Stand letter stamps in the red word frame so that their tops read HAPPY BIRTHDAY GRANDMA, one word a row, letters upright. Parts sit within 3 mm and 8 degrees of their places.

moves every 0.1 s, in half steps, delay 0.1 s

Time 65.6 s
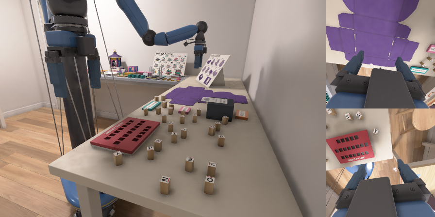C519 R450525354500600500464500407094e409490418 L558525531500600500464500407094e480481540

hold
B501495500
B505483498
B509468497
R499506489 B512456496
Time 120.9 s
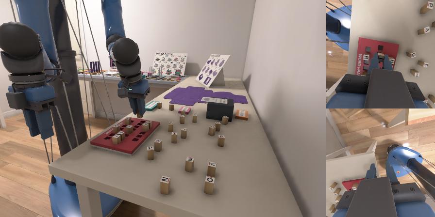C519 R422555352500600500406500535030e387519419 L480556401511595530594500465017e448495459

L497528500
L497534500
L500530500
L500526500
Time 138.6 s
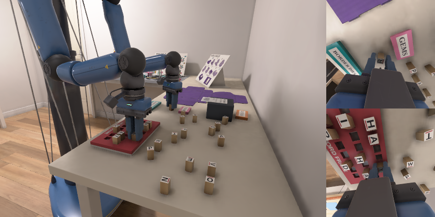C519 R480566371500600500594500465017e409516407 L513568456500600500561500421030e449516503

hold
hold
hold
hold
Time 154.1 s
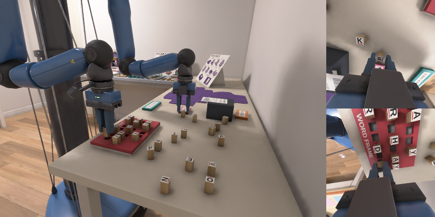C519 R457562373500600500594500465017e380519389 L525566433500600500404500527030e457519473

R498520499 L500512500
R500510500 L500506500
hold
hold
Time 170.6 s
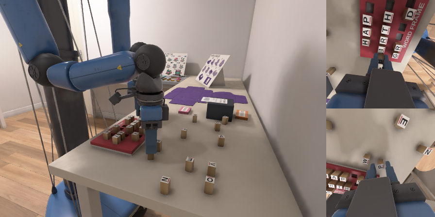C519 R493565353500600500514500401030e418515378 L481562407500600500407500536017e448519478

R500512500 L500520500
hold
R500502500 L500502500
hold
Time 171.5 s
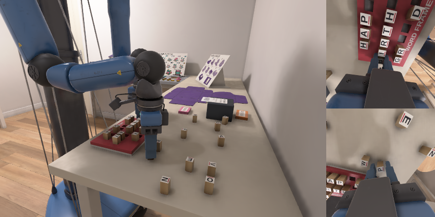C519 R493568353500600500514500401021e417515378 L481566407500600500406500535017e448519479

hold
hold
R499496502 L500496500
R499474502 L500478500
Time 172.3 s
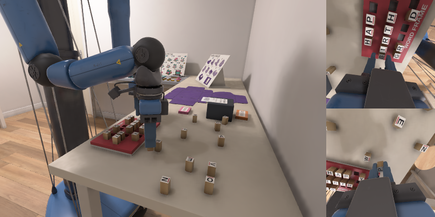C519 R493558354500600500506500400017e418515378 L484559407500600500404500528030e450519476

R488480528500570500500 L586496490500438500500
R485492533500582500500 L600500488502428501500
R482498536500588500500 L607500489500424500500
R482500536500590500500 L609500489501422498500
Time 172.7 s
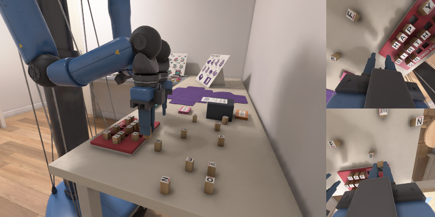C519 R490554360500600499461499408017e415516380 L500559405499600500401499488030e456519468

R482500536501590498500 L609498489501420498500
R482500536503590499500 L609498489501420498500
R484500537502590501500 L609500489501422498500
R484502537500590500500 L607502488499424497500
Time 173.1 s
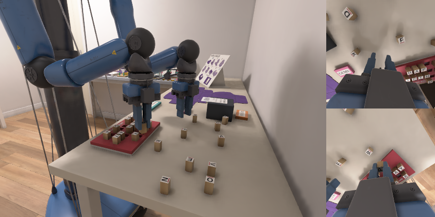C519 R486554368500600500411500454017e410517383 L525559402499600501426500433030e469515457

R483504534500588500500 L605506489498426499500
R484504530500576500500 L590510490498434499500
R487506525500560500500 L572512492501446498500
R493506514500538500500 L543512495501466498500
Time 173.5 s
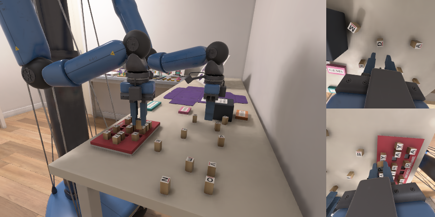C519 R483555375500600500401500516017e406518385 L547560400499600500472500404030e485507449

R496504507502520501500 L520508497498484499500
L507504499
hold
hold
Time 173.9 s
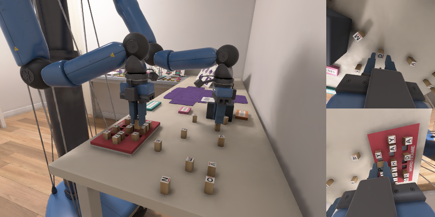C519 R482556377499600500406499535017e405518385 L554562399499600500489499401030e490504447

hold
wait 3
R500516500 L501508498
R501530498498500499500 L501516498501498498500
R501534498 L500520500
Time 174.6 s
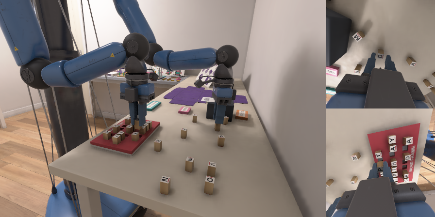C519 R482559377499600500406499535017e404518386 L554563399500600500489500401030e490504447

R500532500 L500520500
R500528500 L500516500
R500520500 L500510500
L500506500
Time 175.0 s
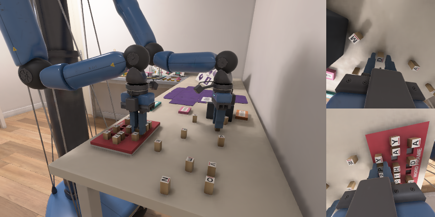C519 R482565377500600500406500535017e403518386 L554567399500600500490500401030e490503447

R500502500
hold
hold
R500502500500500500513 L500500500500500500470
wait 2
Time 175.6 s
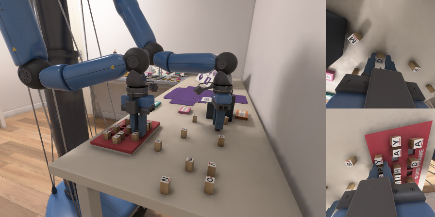C519 R482566377500600500406500535017e403518386 L554568399500600500490500401030e490503447

hold
R500500500
hold
R500486500 L499484502
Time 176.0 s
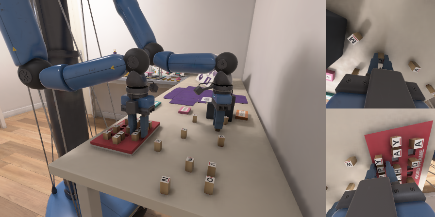C519 R482566377500600500406500535030e403518386 L554568399500600500490500401017e490503447

R498466499 L497460501
R496454487 L487448498500508500500
R492456467 L471452492502520501500
R485466436 L443462484502536501500
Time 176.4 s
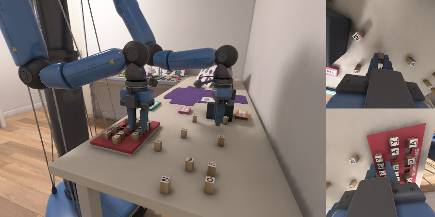C519 R481559375500600500406500535030e404518385 L552560399500600500485500401017e488505447

R477478405 L413474478500554500500
R472488380 L391486471500568500500
R469494367 L379496469502576501500
R466500364 L374500469501578503500
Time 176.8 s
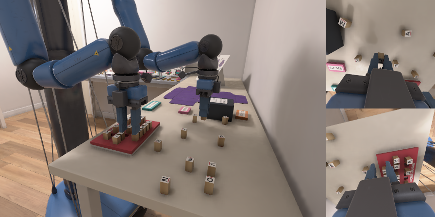C519 R477555356500600500406500535030e405518382 L536555394501600500451500413017e478510449

R467500362 L374502469499578502500
R471500373 L375502467499580502500
R476500393 L375500467502580501500
R483500424 L375502467502578501500
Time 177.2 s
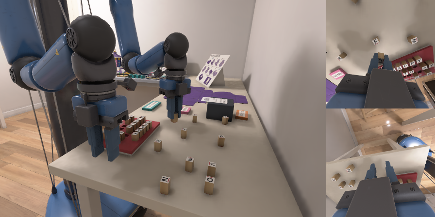C519 R469554324500600500406500535030e409516371 L505555387501600500407501463017e463515453

R489500456 L374504469499578502500
R496500482 L386504473499572502500
L404506478499562502500
R500498500 L430506482499544502500
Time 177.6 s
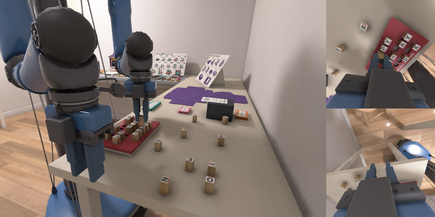C519 R467555316500600500406500535030e410515369 L481555381501600500401501513017e456516455

R500500500 L461506489499524502500
L483504494500510500500
hold
hold
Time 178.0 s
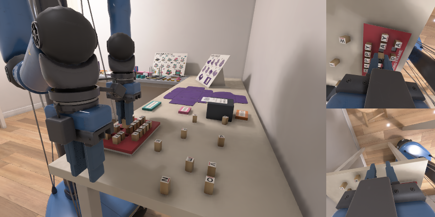C519 R467555316500600500406500535030e410515369 L471556378501600500406501535017e454516454

hold
hold
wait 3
L497516501
L496530500
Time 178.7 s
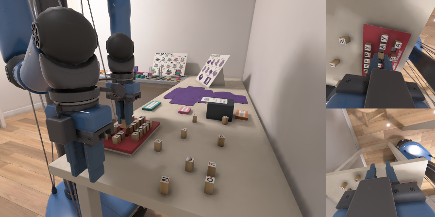C519 R467555316500600500406500535030e410515369 L471557378501600500406501535017e454516455

L497534501
L500532500
L500526500
L500518500
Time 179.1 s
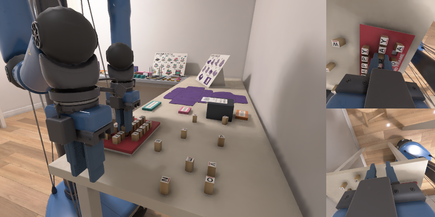C519 R467555316500600500406500535030e410515369 L470564378500600500406500535017e453517456

L500510500
hold
hold
L500500500502500501513
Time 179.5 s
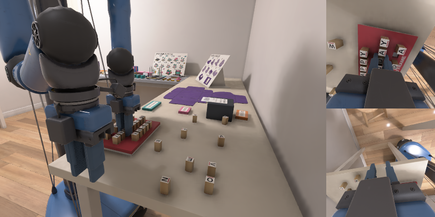C519 R467555316500600500406500535030e410515369 L470566378501600500406501535017e453517456

hold
hold
hold
hold
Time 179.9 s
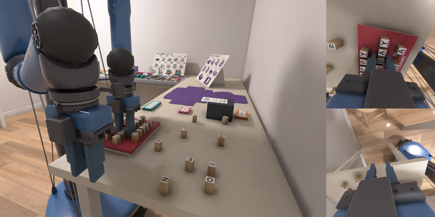C519 R467555316500600500406500535030e410515369 L470566378500600500406500535030e454517456

hold
L500488500
L502470501
L513462500500492500500
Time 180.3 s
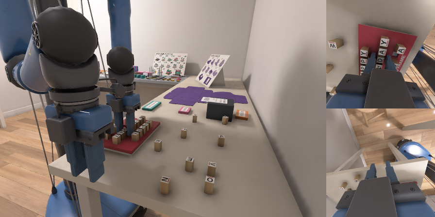C519 R467555316500600500406500535030e410515369 L471564378500600500406500535030e454517455

L533470497500480500500
L564482494500460500500
L598492492500438500500
L622498490500422500500
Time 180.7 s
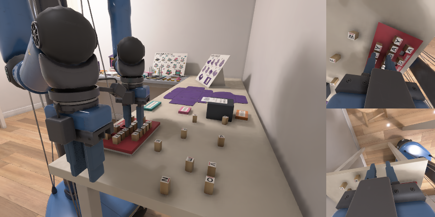C519 R467555316500600500406500535030e410515369 L484559377500600500400500505030e458515451

L633500490500414500500
L641500489500412500500
L642500490499410497500
L641500489499410497500
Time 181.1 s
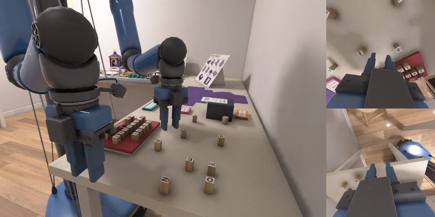C519 R467555316500600500406500535030e410515369 L511559375499600500414499449030e468511444

L639504488500410500500
L629508490500418500500
L607512492499430497500
L577512494499450497500
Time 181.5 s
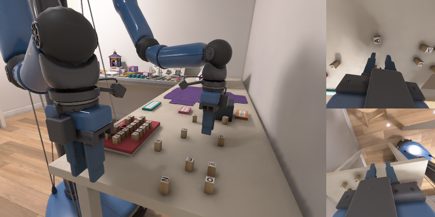C519 R467555316500600500406500535030e410515369 L543561372499600500468500405030e490495432

L542508497499472497500
L517504497499488497500
hold
hold
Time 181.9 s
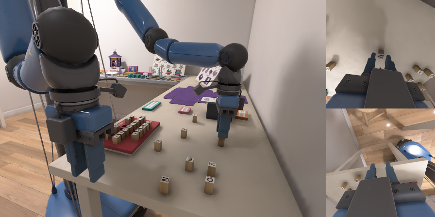C519 R467555316500600500406500535030e410515369 L549562372500600500481500402030e494491429

hold
hold
hold
L500512500
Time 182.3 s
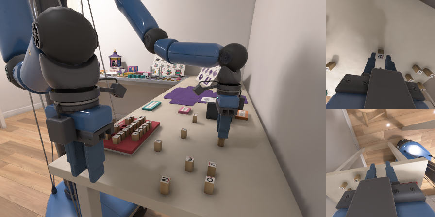C519 R467555316500600500406500535030e410515369 L549562372500600500481500402030e494491430

L500526500
L500526500
L500522500
hold
